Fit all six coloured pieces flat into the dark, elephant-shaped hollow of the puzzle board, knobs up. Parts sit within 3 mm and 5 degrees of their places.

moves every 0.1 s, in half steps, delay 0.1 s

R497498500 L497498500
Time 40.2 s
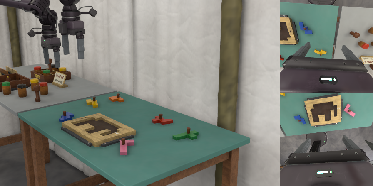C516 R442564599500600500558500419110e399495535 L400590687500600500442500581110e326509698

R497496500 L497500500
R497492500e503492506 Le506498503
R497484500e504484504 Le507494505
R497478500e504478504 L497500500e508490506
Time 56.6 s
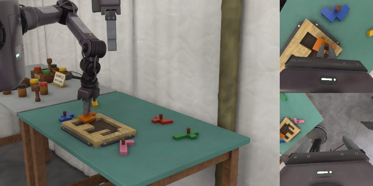C516 R486539494500600500509500400110e417470461 L445630637485597521530484594014e420527676

L492460491494504497500e481472509
L487474482488510492500e464488517
L479488471479516489500e439506529
L473498465472520485500
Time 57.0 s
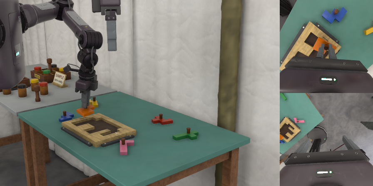C516 R486539494500600500509500400110e417470461 L443623634490598515535489593014e411525680

L476508468477518486500
L484516479485512489500
L492528488
L497532494
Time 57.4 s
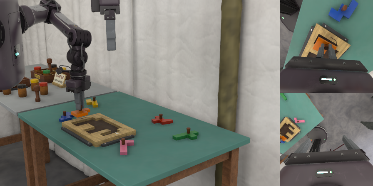C516 R485539494500600500509500400110e417470461 L439626629500600501545499589014e401528684

L500524497499500499500e503512500
L499512499499500499500e496512501
L497504500e500506500
L496500501e503500500
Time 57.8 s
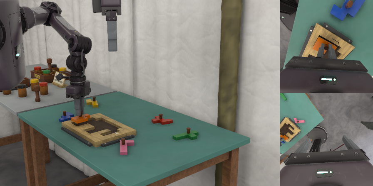C516 R486539494500600500509500400110e417470461 L439631628500600500545500589014e401531684

Le501502501
hold
hold
L499502499
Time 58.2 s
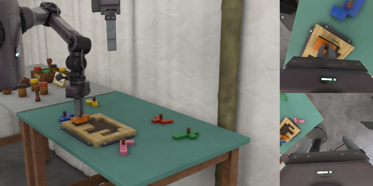C516 R486539494500600500509500400110e417470461 L439631628500600500545500589014e401531684

L499504499
L497508500
L497510500
L499512499
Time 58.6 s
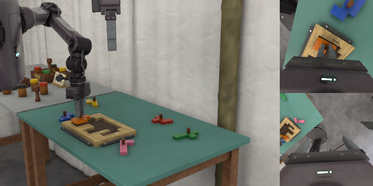C516 R486539494500600500509500400110e417470461 L439632628500600500545500589014e401531683

L500514500
L499512499
L497508500500500500520e500510500
hold
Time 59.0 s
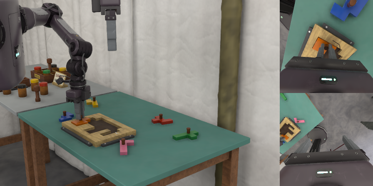C516 R486539494500600500509500400110e417470461 L439635628500600500545500589014e402533683

L497500500
hold
hold
hold
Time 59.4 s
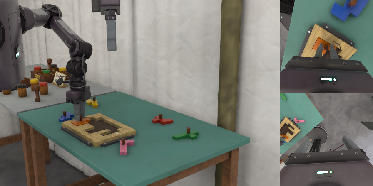C516 R486539494500600500509500400110e417470461 L439636628500600500545500589030e402533683

hold
hold
L499492499
L497482500
L499466501
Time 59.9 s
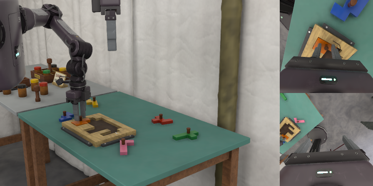C516 R486539494500600500509500400110e417470461 L439635628500600500545500589034e402533683

L498456504
L499462517500504500500
L501476537500508500500
L504490567500514500500
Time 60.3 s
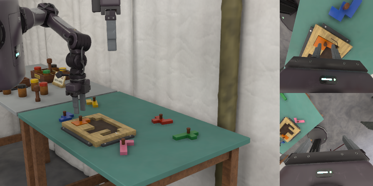C516 R486539494500600500509500400110e417470461 L439627631500600500547500588034e394532685

L504496594500520500500
L505498609500522500500
L505500618500524500500
L506500619503524500500
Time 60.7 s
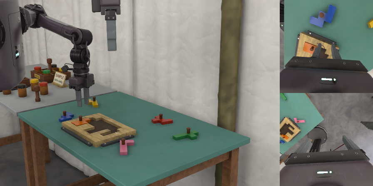C516 R486539494500600500509500400110e417470461 L440626653500600499559501581034e377533685

L506498619503524500500
L508498618500526500500
L506500619500526500500e496504498
L505498618501524499500e507504499
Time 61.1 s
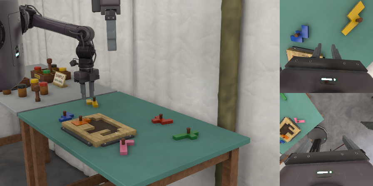C516 R486539494500600500509500400110e417470461 L442626679500600499573501568034e373534685

L505498612501524499500e515500502
L506498595501522499500
L504502575503516500500
L502508547503510500500
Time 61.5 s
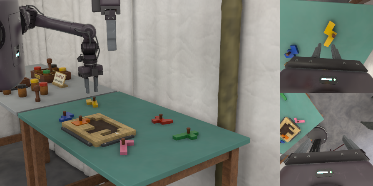C516 R486539495500600500509500400110e417470461 L443627703500600499583500555034e377533685

L499514523503506500500
L500512506
L499506499
L499502499
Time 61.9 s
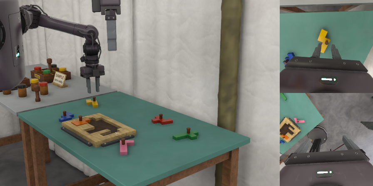C516 R486539494500600500509500400110e417470461 L444629707500600500585500552034e379533685

hold
hold
hold
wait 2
L497496497
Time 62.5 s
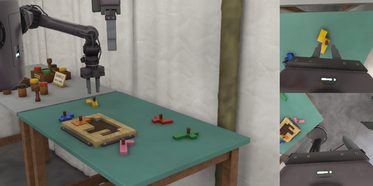C516 R486539494500600500509500400110e417470461 L444630708500600500585500552034e379533685

hold
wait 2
L499510499
L499522499
L497528497
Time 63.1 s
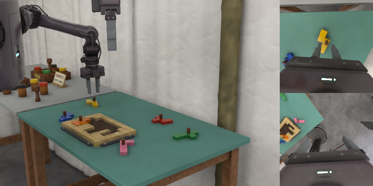C516 R486539494500600500509500400110e417470461 L444631708500600500585500552034e379533685

L499530496500500500490
L499524499
L499516499
hold
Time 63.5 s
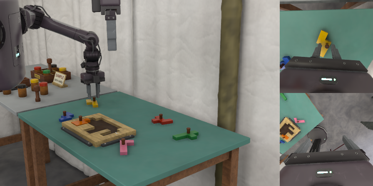C516 R486539494500600500509500400110e417470461 L444637707499600500585500552034e382533685

L497500497
hold
L499498499500500500476
hold
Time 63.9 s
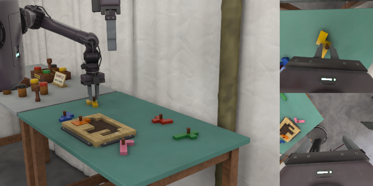C516 R486539494500600500509500400110e417470461 L444638707500600500585500552017e382534685

hold
hold
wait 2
L499490499
L499480499
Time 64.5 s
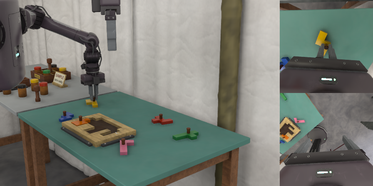C516 R486539494500600500509500400110e417470461 L444638707499600500585500552014e382534685

L497458497
L497438494
L501436483500504500500
L510446466500510500500
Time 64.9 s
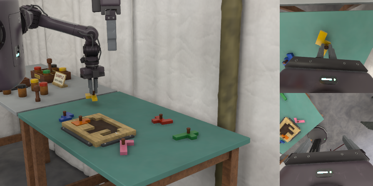C516 R486539494500600500509500400110e417470461 L444627706500600500586500551014e378533685

L518468437500518500500
L527486411500526500500
L532494392500532500500
L535496381499534501500
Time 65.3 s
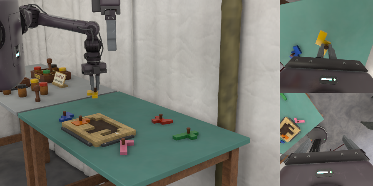C516 R486539494500600500509500400110e417470461 L450622689500600501594500535014e379533685

L535498378499536501500
Re503498503 L535500378500536500500e564488499
L535498378499536499500
L536496380499536499500
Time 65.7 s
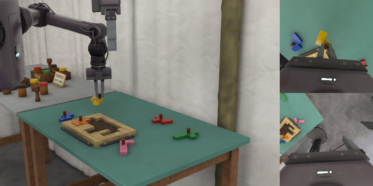C516 R486539494500600500509500400110e417470461 L457623665500600501599500511014e388532685

L534498380500534500500
L535498378500534500500e600486473
L535498378500536500500e605488463
L535498378500536500500e605490455
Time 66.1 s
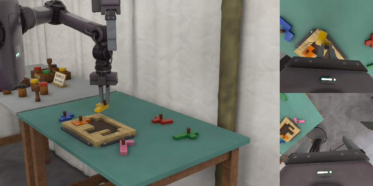C516 R486539494500600500509500400110e417470461 L466623636500600501598500481014e414528679

L535498378499536499500e601490445
L535498381499534499500
L532498392500532500500
L528498404500528500500
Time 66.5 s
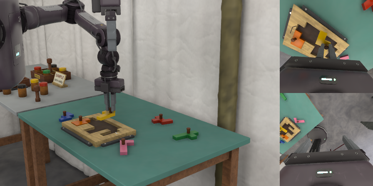C516 R486539494500600500509500400110e417469461 L474622610500600501590500456014e435527666

L519506431500520500500
L510514461499512499500
L502526485
L499532499
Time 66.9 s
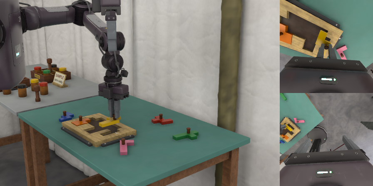C516 R486539494500600500509500400110e417469461 L477625599500600501585500447014e442528658

L499526501500500500500
L499514501
L500504500
L497500500
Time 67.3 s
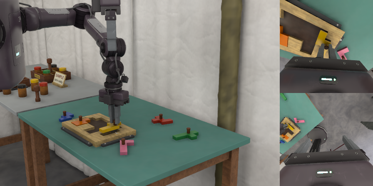C516 R486539494500600500509500400110e417469461 L477630600500600501585500447014e443531657

hold
hold
L499498501
hold
L500498503
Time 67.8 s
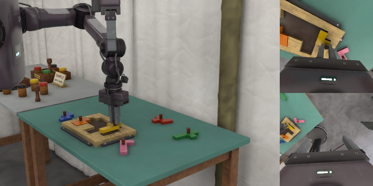C516 R486539494500600500509500400110e417469461 L477630600500600501585500447014e443531657

hold
L499500501
hold
hold
